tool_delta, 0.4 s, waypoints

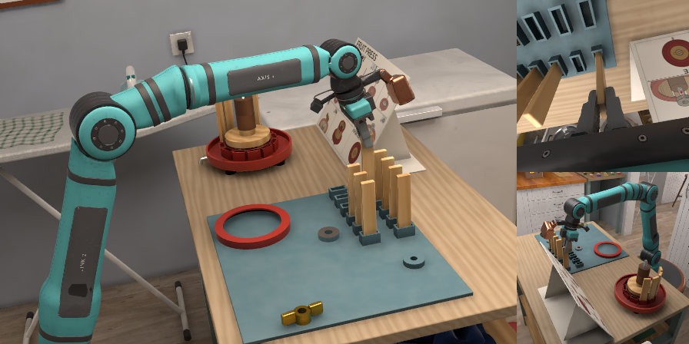R 190 675 1518, 25 97 6, -21 0 98, 10. Base. Camera 820, -5 43 90, 99 11 0

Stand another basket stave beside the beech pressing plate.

R502524448500500499490 B500500500
